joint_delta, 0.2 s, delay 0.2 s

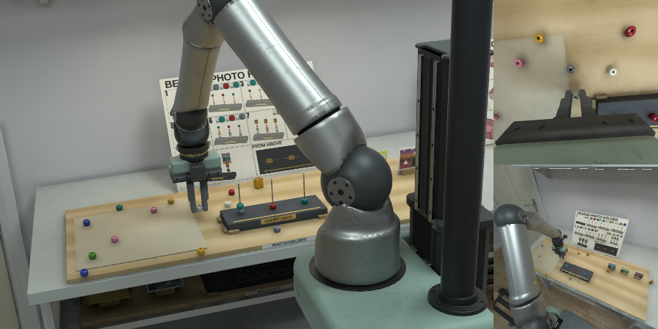R joints 48 36 -21 110 20 38 7, 253 -437 43, 0 0 -100, -100 -4 0, 15. Torso joints 492. Base. Camera 416 990 682, -18 -92 -36, -97 22 -6

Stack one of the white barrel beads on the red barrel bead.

R520391461578459528464495
